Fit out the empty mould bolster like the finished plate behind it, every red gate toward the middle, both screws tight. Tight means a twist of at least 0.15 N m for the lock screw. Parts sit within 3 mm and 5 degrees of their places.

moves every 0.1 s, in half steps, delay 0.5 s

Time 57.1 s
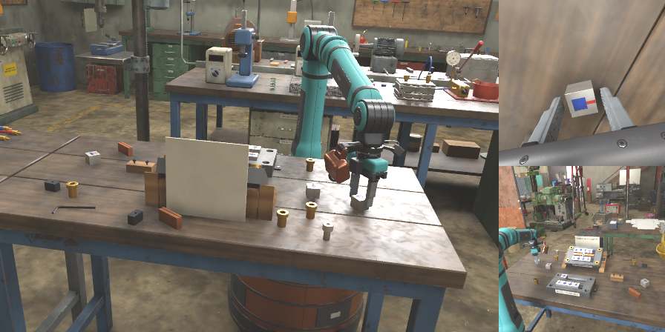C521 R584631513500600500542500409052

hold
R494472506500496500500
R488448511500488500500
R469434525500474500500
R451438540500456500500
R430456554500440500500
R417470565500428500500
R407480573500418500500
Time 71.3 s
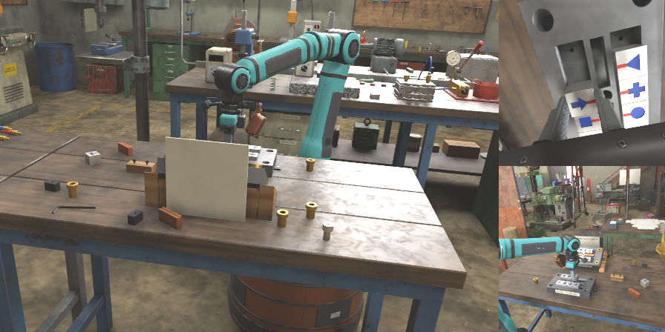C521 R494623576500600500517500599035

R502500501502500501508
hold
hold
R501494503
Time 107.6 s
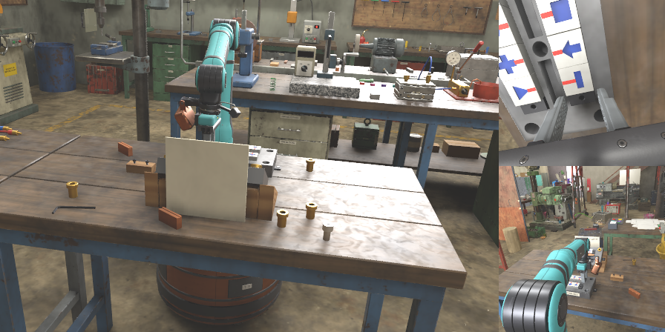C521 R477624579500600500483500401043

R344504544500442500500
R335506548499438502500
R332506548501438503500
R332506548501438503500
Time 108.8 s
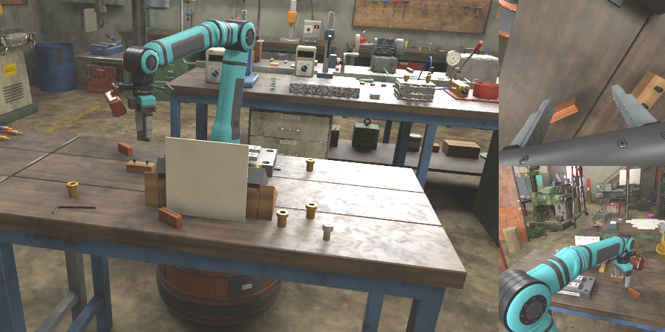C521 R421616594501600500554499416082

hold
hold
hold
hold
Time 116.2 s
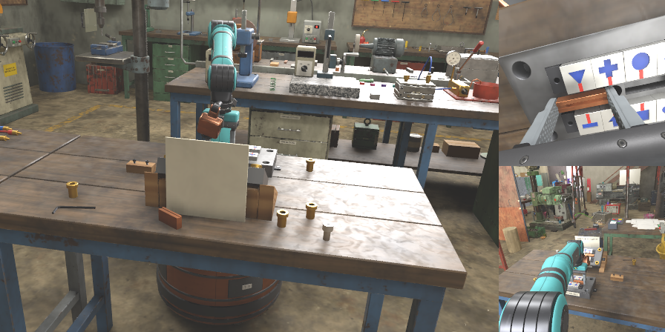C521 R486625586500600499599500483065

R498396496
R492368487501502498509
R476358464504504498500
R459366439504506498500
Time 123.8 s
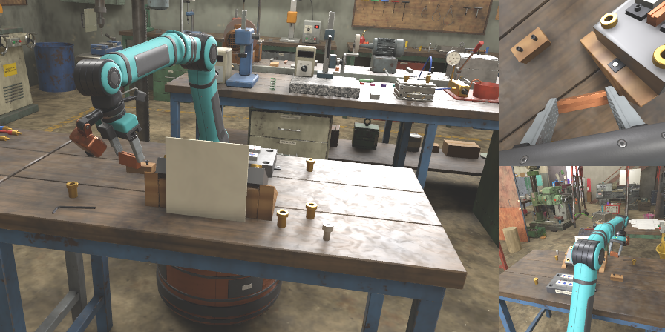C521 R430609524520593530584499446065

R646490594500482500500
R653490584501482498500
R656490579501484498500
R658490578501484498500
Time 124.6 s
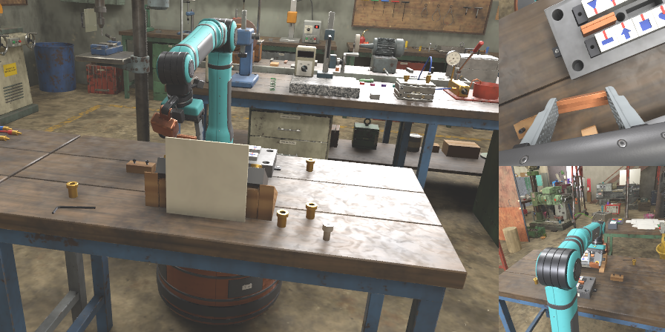C521 R466608563511593534595500468065

R600514548501492498500
R578534538501494498500
R551546525501496498500
R527544514
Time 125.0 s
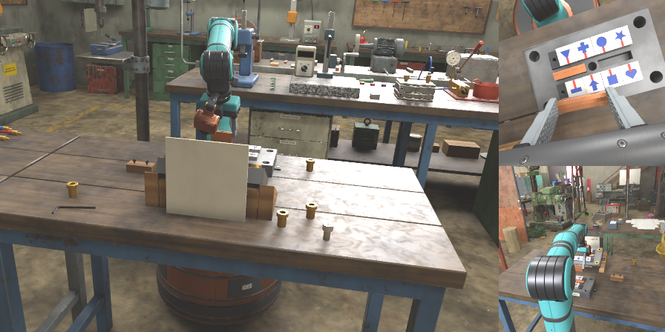C521 R491607575508593536597501477065

R510528507
hold
R501502503
hold
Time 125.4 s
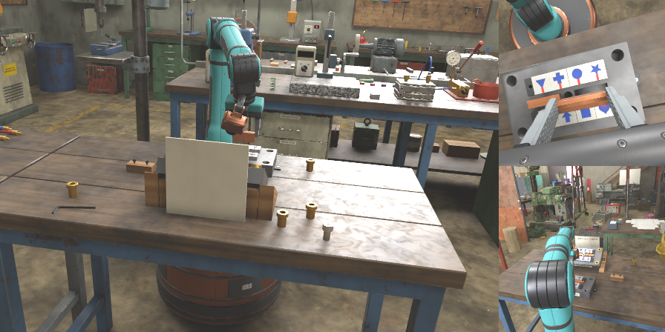C521 R507610583506593536598501482065

hold
hold
R499508502
R499520502
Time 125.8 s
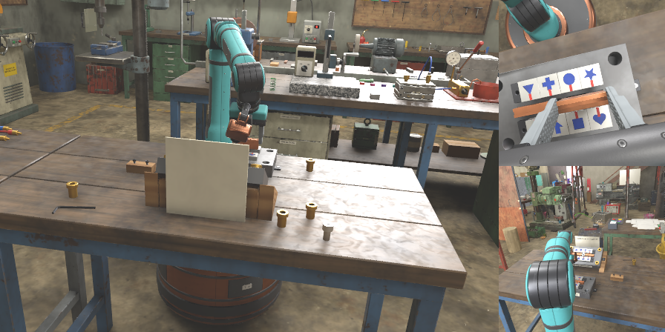C521 R509615584506593537599500483065

R499526502
R501524503
R501516503
R501514503
R499514502
R499518502
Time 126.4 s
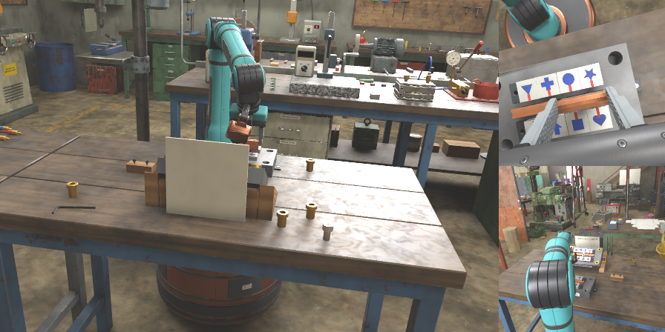C521 R509617584506593537599500483065

R501522503
R501518503
hold
hold
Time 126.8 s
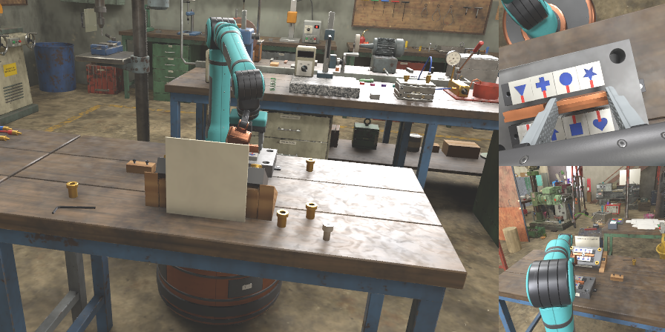C521 R509620584506593537599500483065

hold
hold
R498500503501500498510
R498500503501500498507
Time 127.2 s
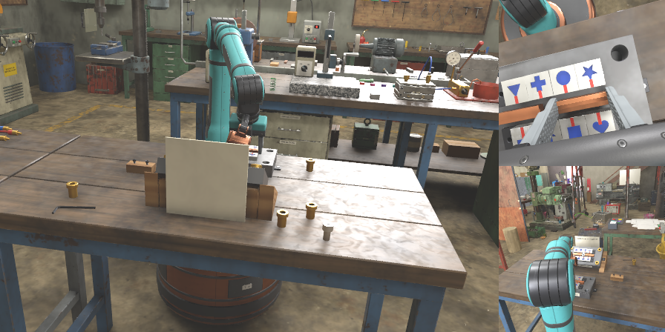C521 R509624583506593537599500483065

hold
R501498503500500500500
hold
hold
R499484502
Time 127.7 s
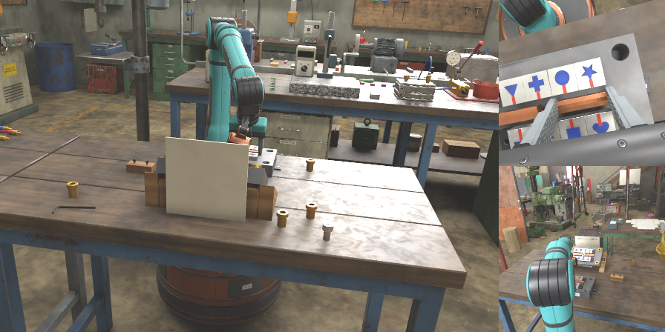C521 R509625583506593537599500483065

R499460502
R503440492
R510432475497500501500
R519444450494500501468
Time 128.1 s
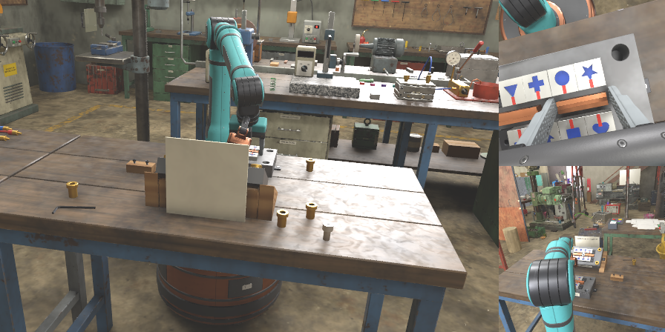C521 R509625584506593537599500483072

R529464425492500502500
R540480402490500500500
R550492377489500502500
R557494360487500501500
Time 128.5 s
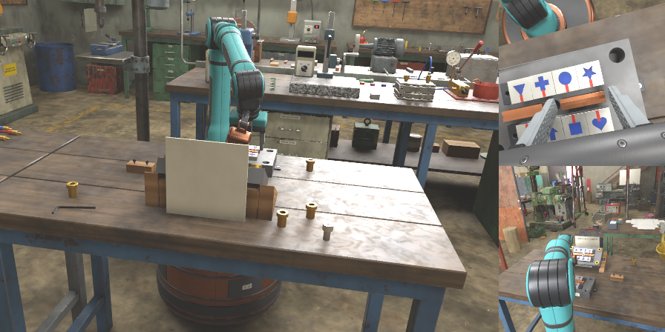C521 R509619583506593537599500483072

R560496350486500503500
R562496348484500502500
R560496347483500503500
R560496347483500503500
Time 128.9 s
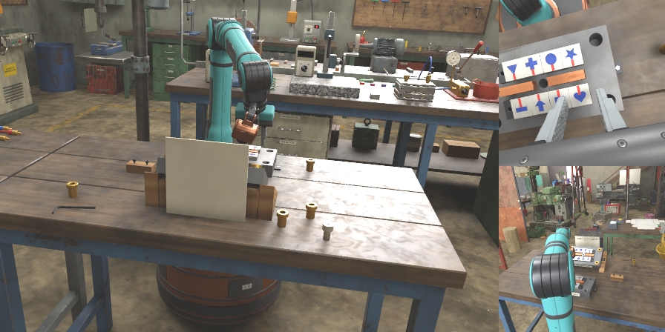C521 R514613570506594532599500483040

R561496346484500502500
R562496348484500502500
R560496347483500500500
R560494347482500502500
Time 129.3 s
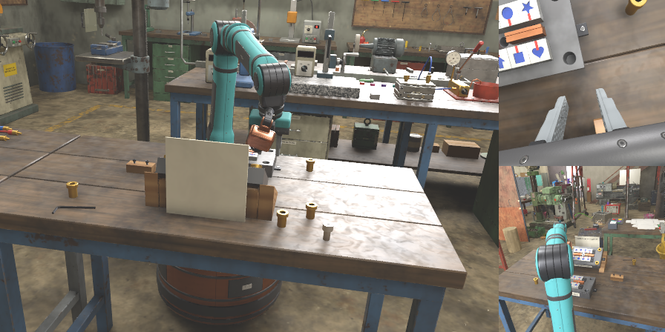C521 R524613546504597526599500483040

R561494346482500502500
R560494347484500502500
R559494349484500502500
R554496360484500502500
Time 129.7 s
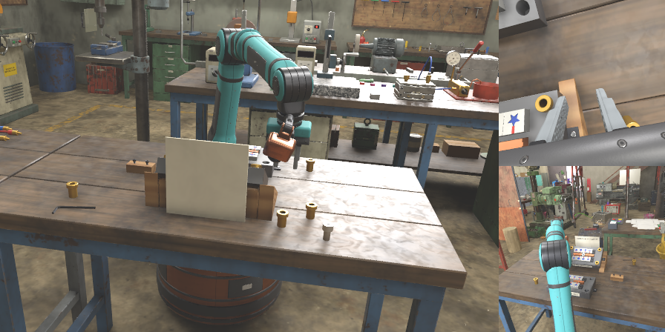C521 R534612521503598518599500483040

R548498376487500501500
R540510399487500501500
R531528422
R520542449493500500500
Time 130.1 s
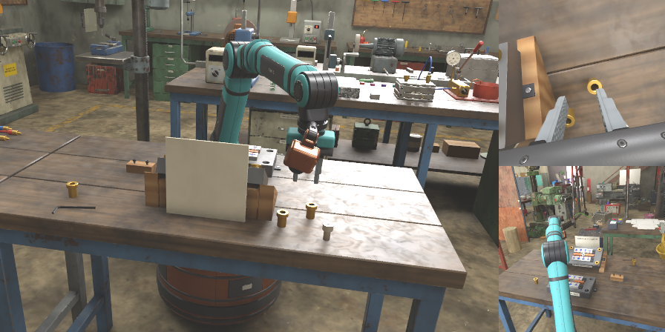C521 R544612496501600509599500484040

R512544472
R503534488
R501518498
hold
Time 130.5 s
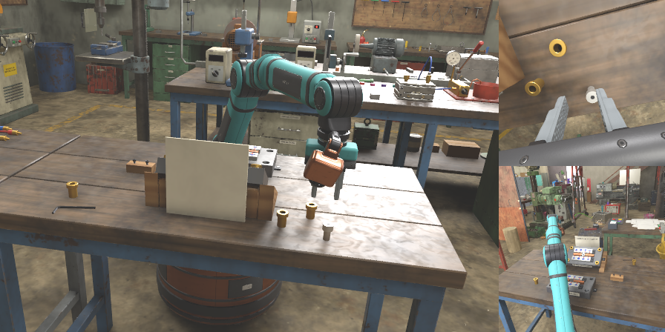C521 R552613476500600502599500484040

hold
hold
hold
R494512501
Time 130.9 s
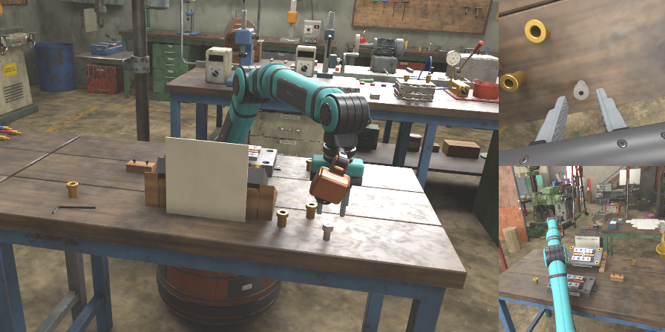C521 R554620470500600500599500484040

R493530500
R493538500
R497534501
R499518502
hold
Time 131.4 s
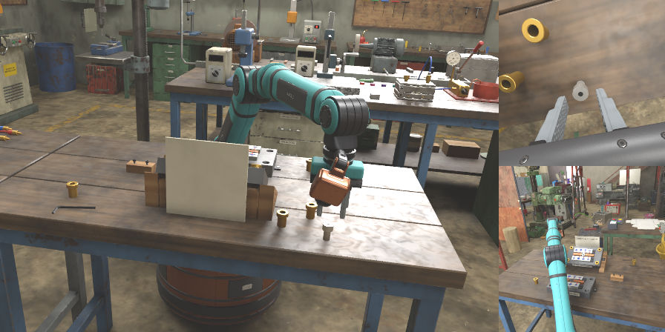C521 R554620470500600500599500484040

hold
R499496502500502500460
hold
hold
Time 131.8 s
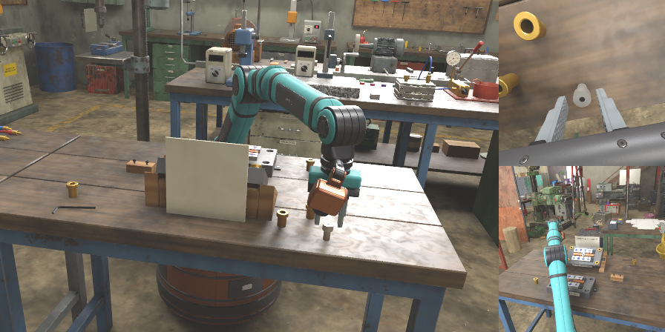C521 R553626470500600500599500484040

hold
hold
hold
R497470508
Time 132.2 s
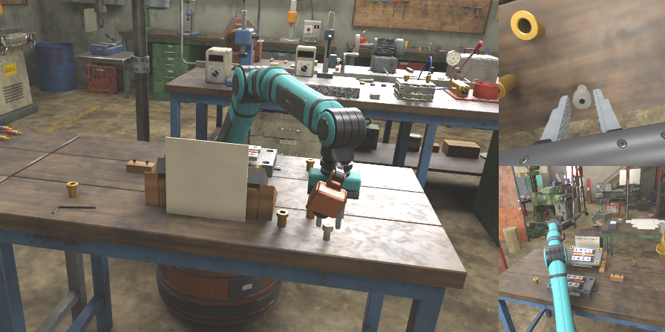C521 R553627470500600500599500483024

R493446517
R481430538
R470432562
R455442591
R444452614
R436456633
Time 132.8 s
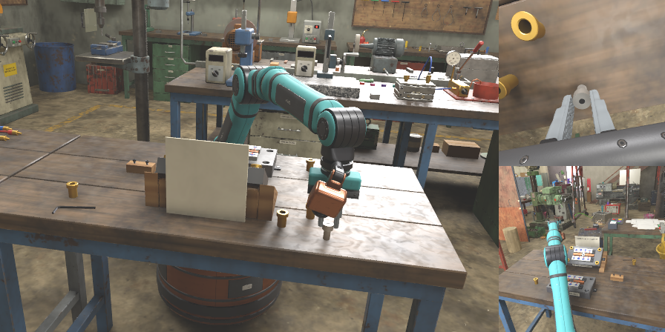C521 R553626470500600500599500483023

R430458643
R427458646
R426462648
R428466649
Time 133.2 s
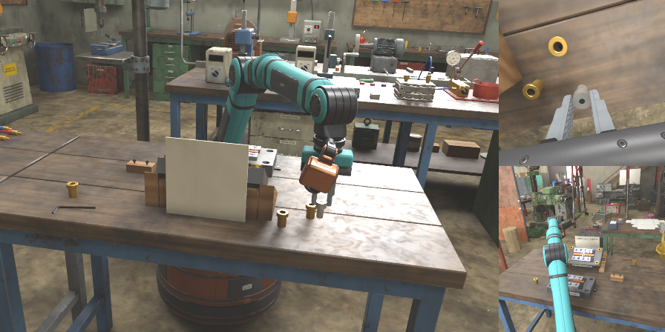C521 R548616480500600500599500483023

R428470649
R428476649
R427480651
R427488651
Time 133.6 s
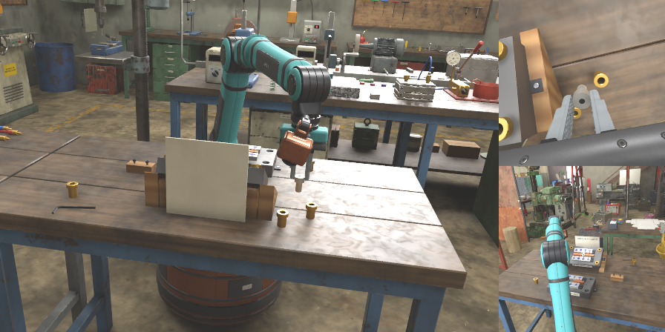C521 R539610499501600500599499483023

R427492651
R427498651
R428502649
R428506649
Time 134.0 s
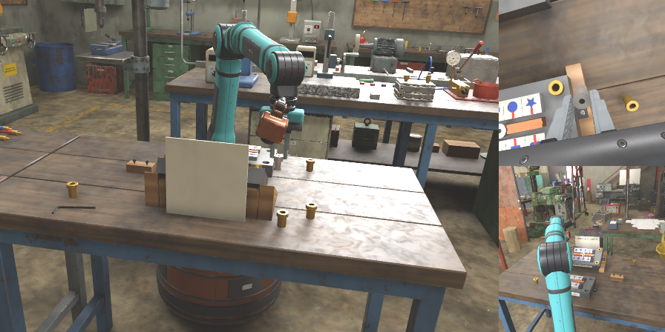C521 R526605526501600500599499483023

R431508644
R436508630
R445508613
R455510591
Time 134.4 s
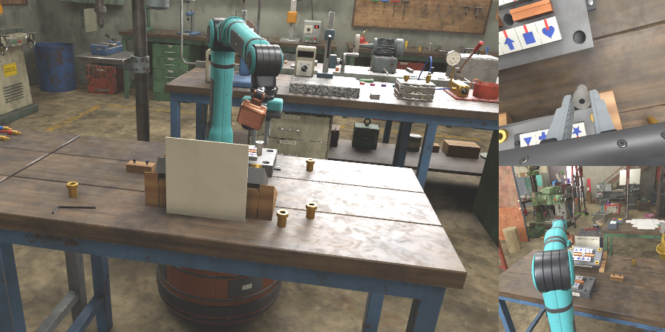C521 R514605550501600500599499483023

R466516571
R477526548
R487532530
R494526515
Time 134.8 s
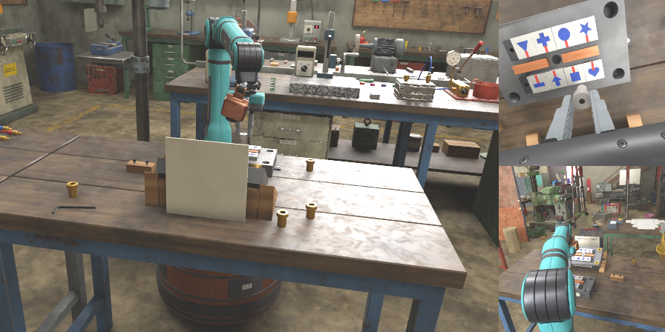C521 R503607573501600500598499483023

R497514508
hold
hold
hold
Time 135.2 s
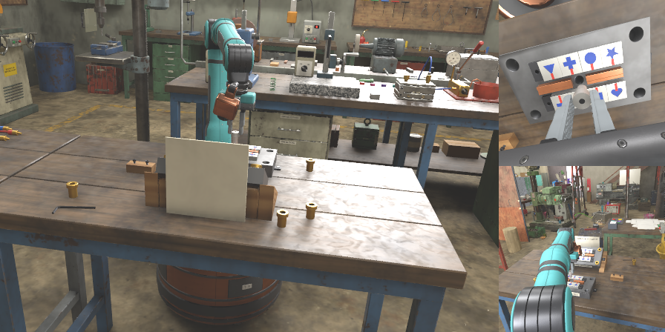C521 R498610584500600500599500483023

hold
hold
hold
R502498501
